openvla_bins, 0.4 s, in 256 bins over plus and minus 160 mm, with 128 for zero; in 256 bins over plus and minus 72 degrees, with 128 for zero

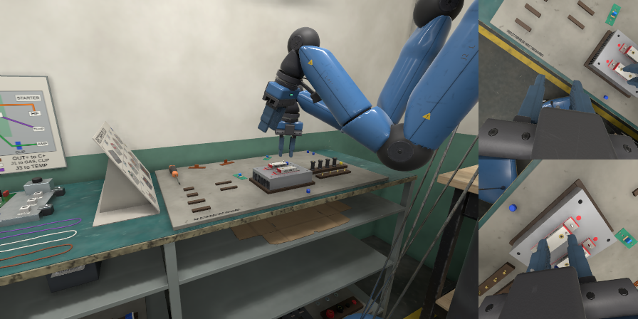R 177 -24 889, -5 95 29, -99 -7 8, 28. L 84 -98 676, -31 79 52, 65 -22 73, 38. Base. Camera 386, -1 -96 -28

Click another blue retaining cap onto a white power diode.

164 166 121 127 129 125 75 128 128 128 128 128 128 102 128 128 128
